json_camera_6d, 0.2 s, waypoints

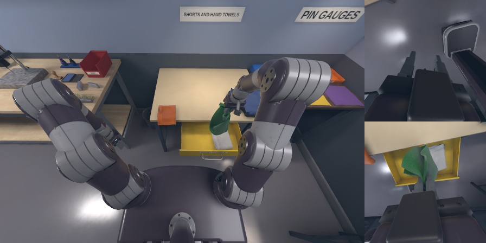R 264 -60 713, -4 43 90, 100 2 3, 10. L -392 141 737, 0 55 84, 90 36 -23, 49. Base. Head 0 56. Camera 1593, 0 -56 -83
{"right": {"position": [0.264, -0.060, 0.713], "rotation": [0.001, -0.901, 0.434, 0.999, 0.018, 0.034], "gripper": 0.010}, "left": {"position": [-0.392, 0.141, 0.737], "rotation": [0.427, -0.755, 0.498, 0.904, 0.359, -0.231], "gripper": 0.049}, "base": [0.000, 0.000, 0.000], "head": [0.002, 0.979]}

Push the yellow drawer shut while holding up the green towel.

{"right": {"position": [0.265, -0.059, 0.713], "rotation": [0.002, -0.903, 0.430, 0.999, 0.020, 0.037], "gripper": 0.005}, "left": {"position": [-0.392, 0.141, 0.738], "rotation": [0.419, -0.756, 0.503, 0.908, 0.356, -0.221], "gripper": 0.049}, "base": [0.000, 0.000, 0.000], "head": [-0.008, 0.977]}
